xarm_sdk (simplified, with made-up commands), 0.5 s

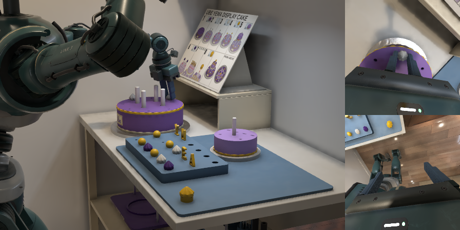R 231 -260 375, 0 0 -100, 0 -100 0, 110. L 612 488 110, 23 10 -97, 38 -92 -1, 26. Base. Camera -88 -1372 557, 35 90 -26, 93 -36 -1
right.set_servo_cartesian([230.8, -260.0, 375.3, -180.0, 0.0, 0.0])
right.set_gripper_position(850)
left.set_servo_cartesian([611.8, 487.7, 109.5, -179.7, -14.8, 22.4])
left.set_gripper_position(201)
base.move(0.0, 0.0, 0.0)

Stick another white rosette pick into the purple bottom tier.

right.set_servo_cartesian([231.3, -259.8, 375.1, -180.0, 0.0, 0.0])
left.set_servo_cartesian([611.8, 487.7, 107.6, -179.7, -14.7, 22.4])
left.set_gripper_position(317)
